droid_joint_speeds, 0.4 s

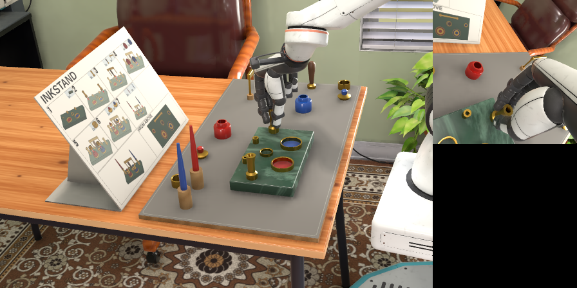R joints -9 -17 140 -59 50 71, 468 -33 821, 1 0 -100, 71 -71 0, 6, tips 22 51 177, 34 78 178, 10 80 179, -14 57 90, -30 56 81. Torso joints 322. Camera -6 1199 1513, 40 -77 -50, -91 -41 -8

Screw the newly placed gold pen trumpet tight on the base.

[-0.23, 0.56, -0.54, -0.16, 1.24, 0.91, 1.00, 0.003, 0.007, -0.003, 0.000, -0.002, 0.001, -0.002, -0.003, -0.001, 0.000, 0.002, -0.015, -0.001, 0.005, -0.011, 0.000]
